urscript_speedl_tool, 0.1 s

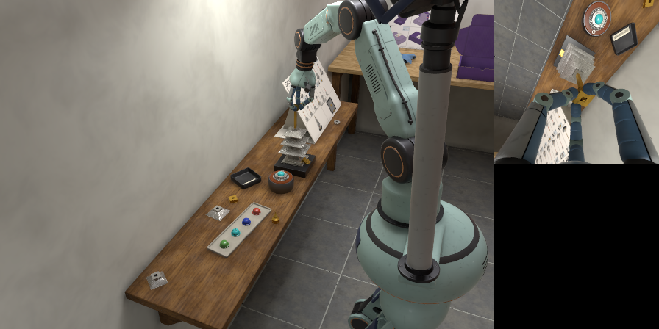R 155 690 1453, -10 99 6, -90 -11 42, 17, tips 0 -6 146, 18 9 146, -21 11 146. Base. Camera 961, -3 54 84, 100 5 0

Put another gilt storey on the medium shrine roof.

speedl(in_tool([0.001, -0.010, 0.088, 0.00, 0.00, 0.00]), a=5)
rq_move(251)
set_thumb([0.000, 0.000, 0.000])
set_index([0.000, 0.000, 0.000])
set_middle([0.000, 0.000, 0.000])
set_base([0.000, 0.000, 0.00])
